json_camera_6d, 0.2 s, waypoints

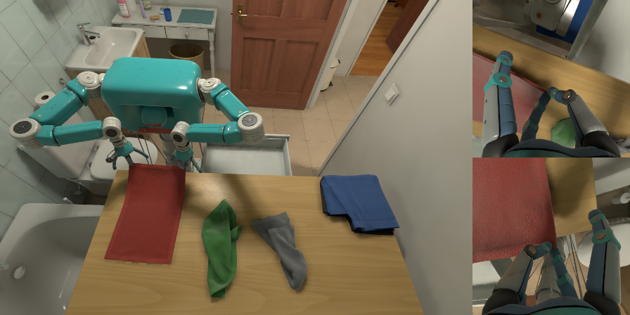R -505 22 1096, 3 68 73, -46 -64 61, 0, tips 0 -8 125, 75 0 122, 0 6 127, -75 0 122. L -242 35 1091, -9 64 76, 43 -67 61, 0, tips 0 2 123, 77 0 122, 0 -10 123, -83 0 119. Base. Camera 1881, 4 -57 -82
{"right": {"position": [-0.505, 0.022, 1.096], "rotation": [-0.887, 0.356, -0.294, -0.461, -0.642, 0.613], "gripper": 0.000, "thumb": [0.000, -0.008, 0.125], "index": [0.075, 0.000, 0.122], "middle": [0.000, 0.006, 0.127], "ring": [-0.075, 0.000, 0.122]}, "left": {"position": [-0.242, 0.035, 1.091], "rotation": [-0.899, -0.382, 0.216, 0.430, -0.668, 0.607], "gripper": 0.000, "thumb": [0.000, 0.002, 0.123], "index": [0.077, 0.000, 0.122], "middle": [0.000, -0.010, 0.123], "ring": [-0.083, 0.000, 0.119]}, "base": [0.000, 0.000, 0.000]}

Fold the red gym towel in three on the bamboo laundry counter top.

{"right": {"position": [-0.504, 0.004, 1.060], "rotation": [-0.946, 0.243, -0.216, -0.325, -0.698, 0.638], "gripper": 0.000, "thumb": [0.000, 0.012, 0.113], "index": [0.075, 0.000, 0.122], "middle": [0.000, -0.025, 0.107], "ring": [-0.075, 0.000, 0.122]}, "left": {"position": [-0.241, 0.018, 1.065], "rotation": [-0.927, -0.330, 0.177, 0.365, -0.694, 0.621], "gripper": 0.000, "thumb": [0.000, -0.020, 0.106], "index": [0.076, 0.000, 0.122], "middle": [0.000, 0.021, 0.099], "ring": [-0.085, 0.000, 0.117]}, "base": [0.000, 0.000, 0.000]}
